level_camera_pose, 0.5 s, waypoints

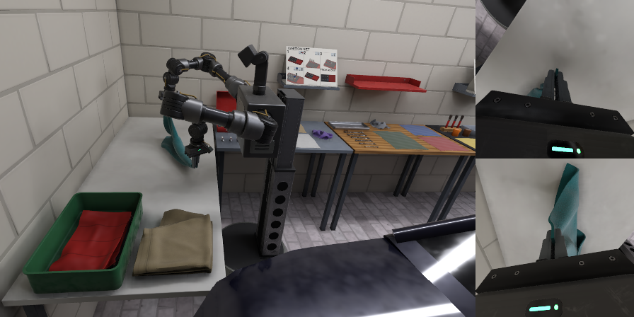R -412 588 1710, -16 98 -7, 86 18 49, 3. L -170 722 1272, -8 100 6, -74 -2 -68, 4. Base. Camera 1626, 3 46 89, 100 -7 0
R397647677484598493586518549003 L457681568492600506426498432004 B500500500

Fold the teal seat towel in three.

R408635690488599489594515532000 L449660567487599506424494435003
